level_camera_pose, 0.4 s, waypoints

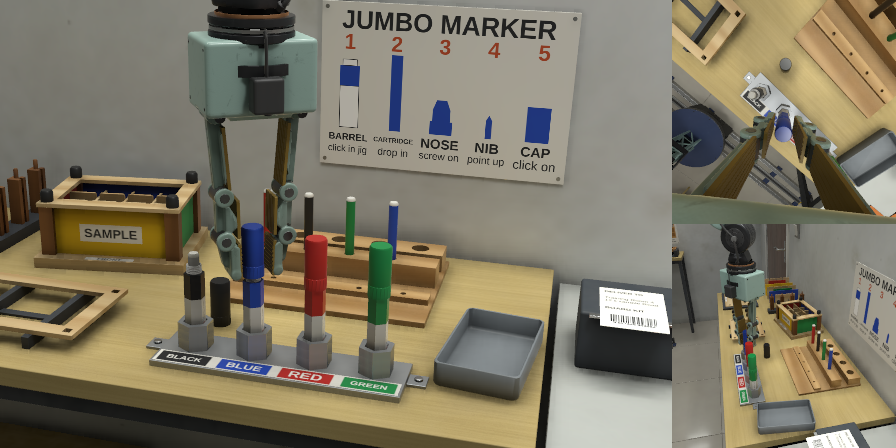R -83 375 966, 0 100 0, 93 0 37, 33. Camera 508, 1 33 94, 100 -2 0
R479594492500600500593500537033

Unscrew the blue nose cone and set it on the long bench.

R479594492500600500593500537002
